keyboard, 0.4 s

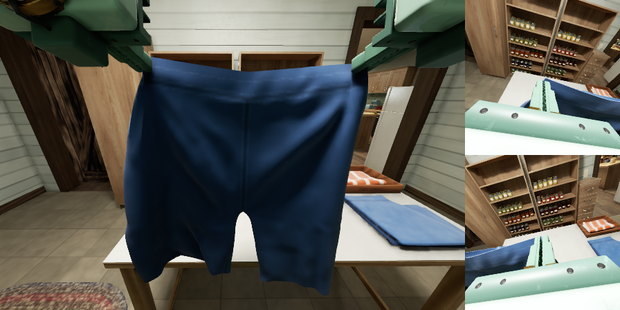R 195 -49 260, 0 28 96, 100 0 0, 3. L -134 -49 258, 1 28 96, 100 0 -1, 3. Base. Head 0 20. Camera 472, 0 35 94, 100 0 0

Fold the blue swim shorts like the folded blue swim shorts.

R> d9 f19 s18 k4 l3 x2 L> d11 f31 s19 k5 l3 x3
